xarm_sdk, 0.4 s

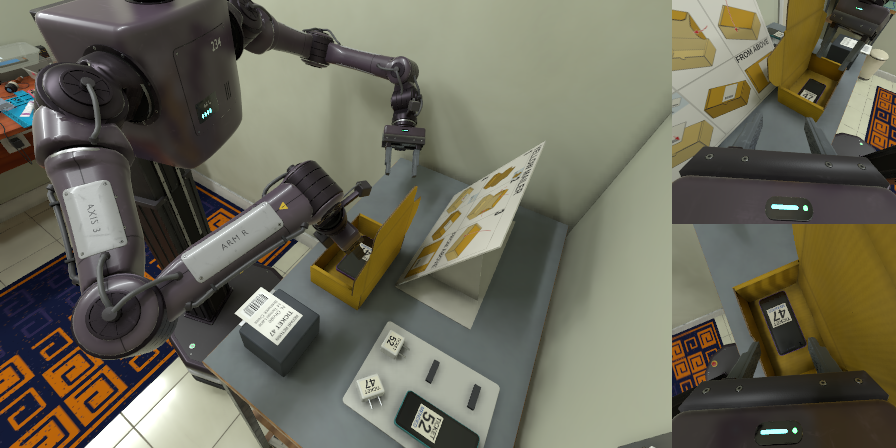R 462 -75 110, 25 38 -89, 81 -58 -2, 68. L 539 182 149, 16 -81 -56, -98 -20 0, 60. Base. Camera 541 -556 682, -16 67 -72, 96 28 5
right.set_servo_cartesian([462.1, -75.3, 109.9, -178.6, -27.2, 53.7])
right.set_gripper_position(529)
left.set_servo_cartesian([538.9, 182.3, 149.1, -179.9, -56.0, -78.7])
left.set_gripper_position(463)
base.move(0.0, 0.0, 0.0)

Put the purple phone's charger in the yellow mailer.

right.set_servo_cartesian([441.3, -123.4, 125.3, -177.1, -25.5, 36.2])
left.set_servo_cartesian([539.1, 182.5, 148.8, -179.9, -56.0, -78.6])
